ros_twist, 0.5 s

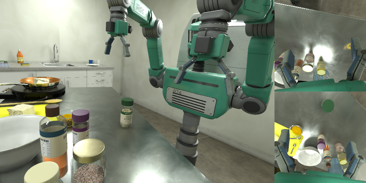R 518 -168 334, 0 0 -100, 0 100 0, 116. L 525 205 277, 0 0 -100, 0 100 0, 116. Base. Camera 921 347 356, -71 -66 -26, -70 71 9

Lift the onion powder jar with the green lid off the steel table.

right_twist: {linear: {x: 0.000, y: 0.002, z: 0.000}, angular: {x: 0.00, y: 0.00, z: 0.00}}
right_gripper: {position: 0.116}
left_twist: {linear: {x: 0.000, y: 0.001, z: 0.000}, angular: {x: 0.00, y: 0.00, z: 0.00}}
left_gripper: {position: 0.116}
cmd_vel: {linear: {x: 0.044, y: -0.106}, angular: {z: 0.246}}
